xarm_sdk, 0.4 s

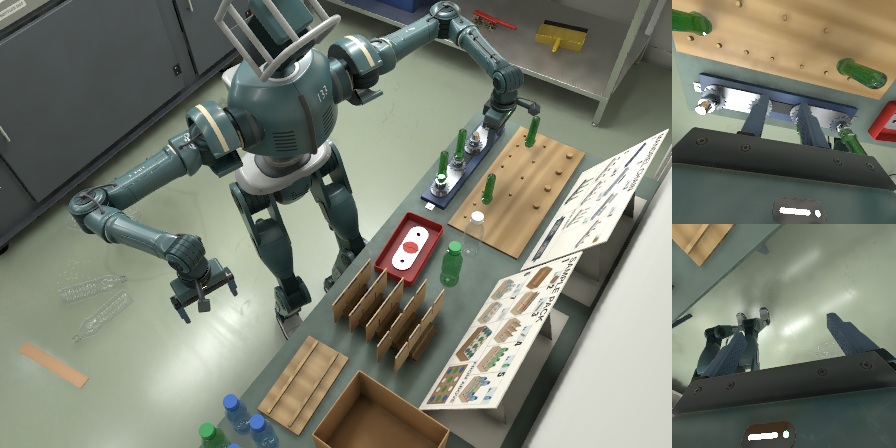R 356 -419 199, 0 0 -100, 0 -100 0, 110. L 319 498 147, -1 0 -100, 34 -94 -1, 40. Base. Camera 1089 -482 1350, -52 29 -80, 56 83 -6
right.set_servo_cartesian([355.9, -419.4, 198.7, -180.0, 0.0, 0.0])
right.set_gripper_position(850)
left.set_servo_cartesian([319.3, 498.3, 147.2, -179.7, 0.5, 20.0])
left.set_gripper_position(312)
base.move(0.0, 0.0, 0.0)

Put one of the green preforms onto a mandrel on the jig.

right.set_servo_cartesian([356.1, -419.4, 198.6, -180.0, 0.0, 0.0])
left.set_servo_cartesian([392.6, 427.0, 151.0, -180.0, 0.5, 19.9])
